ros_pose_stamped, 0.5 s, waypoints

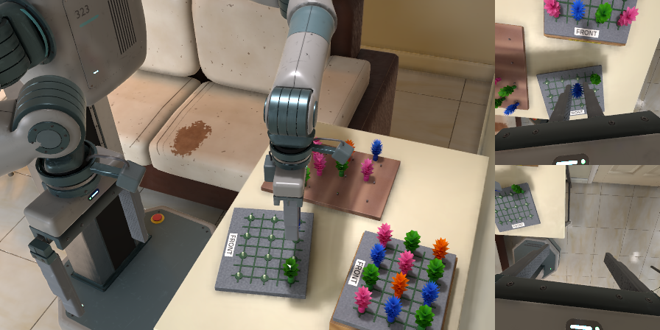R 489 -457 272, 0 0 -100, 0 -100 0, 128. L 620 -148 109, 0 0 -100, 34 -94 0, 26. Base. Camera 923 -758 867, -40 63 -66, 87 48 -7
right_pose: {position: {x: 0.4886, y: -0.4570, z: 0.2723}, orientation: {x: -1.000, y: 0.000, z: 0.001, w: 0.000}}
right_gripper: {position: 0.1280}
left_pose: {position: {x: 0.6196, y: -0.1479, z: 0.1087}, orientation: {x: 0.985, y: 0.171, z: -0.002, w: 0.001}}
left_gripper: {position: 0.0257}
base: {forward: 0.0000, left: 0.0000, turn_left: 0.000}

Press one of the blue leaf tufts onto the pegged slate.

right_pose: {position: {x: 0.4885, y: -0.4574, z: 0.2721}, orientation: {x: -1.000, y: 0.000, z: 0.002, w: 0.001}}
left_pose: {position: {x: 0.6194, y: -0.1483, z: 0.0829}, orientation: {x: 0.985, y: 0.171, z: -0.001, w: 0.001}}
left_gripper: {position: 0.0000}
base: {forward: 0.0001, left: 0.0000, turn_left: 0.000}
